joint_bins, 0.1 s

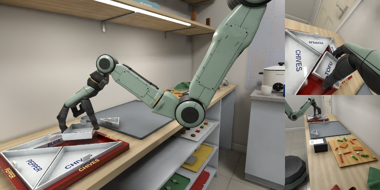R joints -26 19 108 10 -91 -14, 575 301 85, 0 0 -100, 72 69 0, 100, tips 19 -4 150, 31 115 150, 9 115 150, -13 52 67. Torso joints 619. Base. Camera -2 628 333, 61 -76 -21, -78 -62 -4

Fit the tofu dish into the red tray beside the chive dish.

128 127 127 128 130 127 188 128 128 128 128 128 128 128 128 128 128 128 128 128 128 128 128
